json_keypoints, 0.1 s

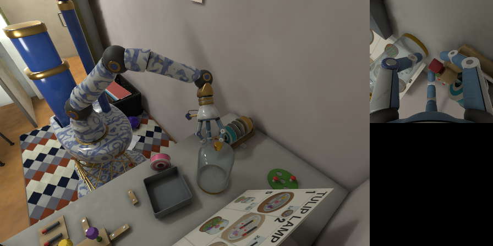R 614 264 57, 55 -41 -73, 36 90 -24, 42, tips 0 -29 147, 27 12 147, -25 15 147. Camera 863 -148 611, -50 53 -69, 73 68 -1
{"arm": {"points": [548.4, 313.7, 144.5, 602.8, 236.0, 64.8, 625.4, 292.0, 49.9], "thumb": [0.0, -28.8, 146.6], "index": [26.9, 11.9, 146.5], "middle": [-25.0, 14.7, 146.9]}}

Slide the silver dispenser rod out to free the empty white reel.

{"arm": {"points": [549.2, 313.6, 144.5, 605.7, 239.8, 64.0, 625.4, 288.1, 51.4], "thumb": [0.0, -23.3, 146.6], "index": [20.4, 12.4, 146.5], "middle": [-19.5, 11.2, 146.9]}}
